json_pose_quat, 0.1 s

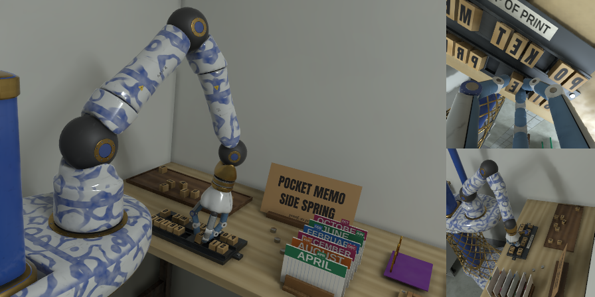R 373 -108 43, -11 16 -98, -2 -99 -15, 16, tips 0 -27 147, 9 4 146, -9 5 147. Base. Camera -483 -601 611, 84 46 -30, 51 -86 10
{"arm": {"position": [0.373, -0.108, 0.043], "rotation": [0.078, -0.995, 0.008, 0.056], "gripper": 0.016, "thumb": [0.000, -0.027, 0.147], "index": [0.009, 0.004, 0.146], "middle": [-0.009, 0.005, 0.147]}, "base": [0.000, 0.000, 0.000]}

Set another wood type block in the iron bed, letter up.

{"arm": {"position": [0.374, -0.109, 0.041], "rotation": [0.060, -0.997, 0.008, 0.044], "gripper": 0.001, "thumb": [0.000, -0.019, 0.144], "index": [0.009, -0.001, 0.145], "middle": [-0.010, 0.002, 0.147]}}
